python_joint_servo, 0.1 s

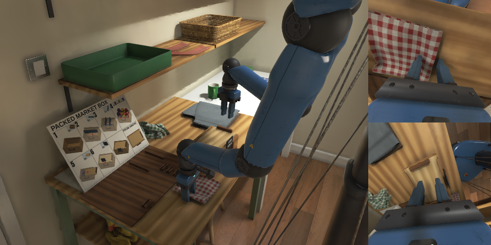R joints 16 4 106 0 -109 -90, 437 -319 207, 0 0 -100, -96 28 0, 30. L joints -23 8 65 4 -71 22, 427 49 14, 0 -7 -100, 1 100 -7, 39. Torso joints 837. Base. Camera 6 806 815, 44 -75 -48, -86 -51 0
right.servo_j([0.280, 0.062, 1.843, -0.001, -1.903, -1.565])
right.gripper.move(0.030)
left.servo_j([-0.409, 0.137, 1.132, 0.072, -1.240, 0.380])
left.gripper.move(0.039)
torso.move(0.837)
base.move(0.000, 0.000, 0.000)

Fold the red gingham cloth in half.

left.servo_j([-0.408, 0.138, 1.127, 0.074, -1.234, 0.378])
left.gripper.move(0.033)
